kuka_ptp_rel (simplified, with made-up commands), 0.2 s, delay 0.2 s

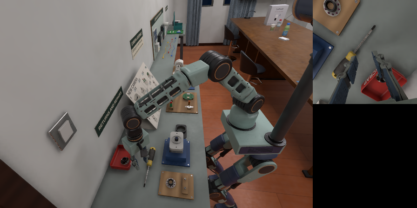R joints -27 40 -4 75 3 64 68, 568 242 73, 0 0 -100, 72 70 0, 40. Torso joints 307. Base. Camera 438 657 731, 7 -79 -61, -100 -3 -7

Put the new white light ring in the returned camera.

PTP_REL {A1 -6.24, A2 -3.45, A3 -3.00, A4 6.06, A5 1.54, A6 -2.58, A7 17.00}
